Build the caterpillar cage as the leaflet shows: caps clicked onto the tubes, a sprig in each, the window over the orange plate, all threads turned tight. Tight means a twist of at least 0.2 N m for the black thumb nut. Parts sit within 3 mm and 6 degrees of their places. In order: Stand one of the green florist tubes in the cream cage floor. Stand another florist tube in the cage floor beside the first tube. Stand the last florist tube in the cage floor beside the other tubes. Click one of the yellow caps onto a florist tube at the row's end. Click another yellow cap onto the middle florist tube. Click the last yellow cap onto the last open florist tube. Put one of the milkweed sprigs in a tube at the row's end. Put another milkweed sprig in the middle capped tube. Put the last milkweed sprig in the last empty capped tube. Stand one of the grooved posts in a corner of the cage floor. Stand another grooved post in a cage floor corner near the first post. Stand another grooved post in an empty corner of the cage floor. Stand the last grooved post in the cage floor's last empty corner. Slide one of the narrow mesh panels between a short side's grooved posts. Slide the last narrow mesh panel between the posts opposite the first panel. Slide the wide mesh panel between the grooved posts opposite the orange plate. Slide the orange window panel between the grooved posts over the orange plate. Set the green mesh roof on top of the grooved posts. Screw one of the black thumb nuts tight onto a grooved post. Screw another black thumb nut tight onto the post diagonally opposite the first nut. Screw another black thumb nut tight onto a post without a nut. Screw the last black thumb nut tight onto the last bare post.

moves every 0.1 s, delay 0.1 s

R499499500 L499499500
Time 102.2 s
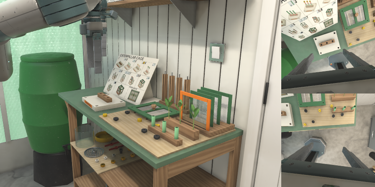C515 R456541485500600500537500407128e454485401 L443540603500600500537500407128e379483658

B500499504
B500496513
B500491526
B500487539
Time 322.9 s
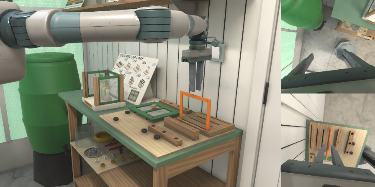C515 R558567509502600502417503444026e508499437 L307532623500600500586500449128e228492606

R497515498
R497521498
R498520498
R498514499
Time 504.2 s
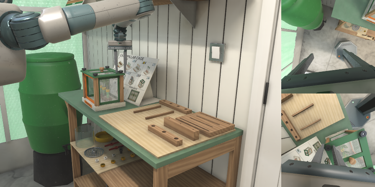C515 R471564595500600500402500480035e499480515 L306532623500600500586500449128e228493606

R500499499500425500500
R500500498500425500500
R500499499500425500500e501508501
R500500498500425500500
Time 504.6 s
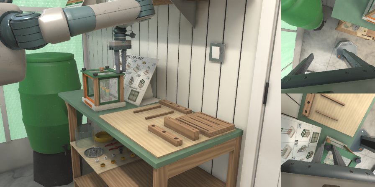C515 R472563595500600500450500414035e500483515 L306532623500600500586500449128e228493606

R500499498500425501500
R500500498500425501500e501507501
R501499499500425500500
R501499499500425500500
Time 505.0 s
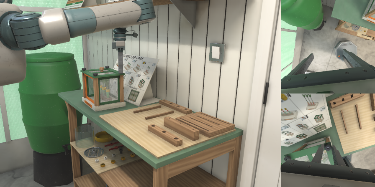C515 R471564595500600500530500405035e501485515 L306532623500600500586500449128e228493606

R500499499500425500500
R500500498500426500500
R500499499500426500500e501507500
R500499498500438500500
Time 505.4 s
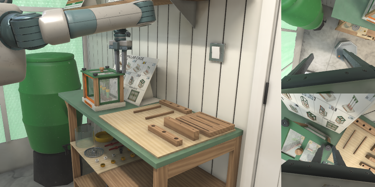C515 R471564595500600500591500458035e501488515 L306532623500600500586500449128e228493606

R500499498500460500500
R500500498500481500500
hold
R501499499500498500465
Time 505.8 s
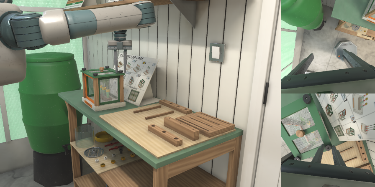C515 R471564595500600500600500502035e501489515 L306532623500600500586500449128e228493606

hold
hold
hold
R500499499501513500500
R500499499501535500500
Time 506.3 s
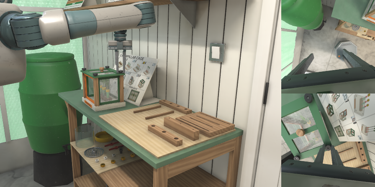C515 R472564595500600499600500503024e501489515 L306532623500600500586500449128e228493606

R500499498500556500500e499494500
R500499498500569500500
R500499498500573500500
R500499498500575500500
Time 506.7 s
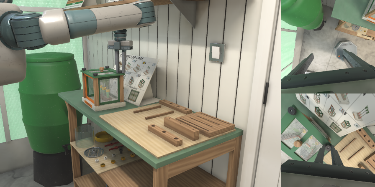C515 R471564595500600500585500447024e501487515 L306532623500600500586500449128e228493606

R500499498500575500500e497493503
R500499499500575500500
R500499499500575500500
R501499499500575500500e497492503
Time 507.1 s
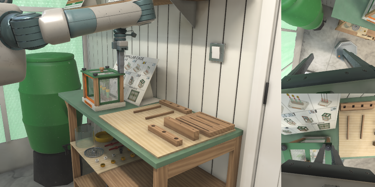C515 R471564595500600500518500402024e500485515 L306532623500600500586500449128e228493606

R501499499500575500500
R501499498500575500500
R500499498500575500500
R500499498500575500500e497491502
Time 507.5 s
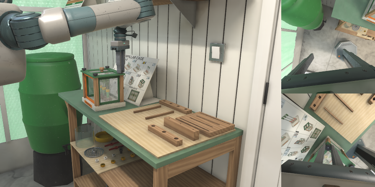C515 R471564595500600500439500421024e500482515 L306532623500600500586500449128e228493606

R500499498500575500500
R500499498500575500500
R500499498500575500500
R500499499500575500500e495490504
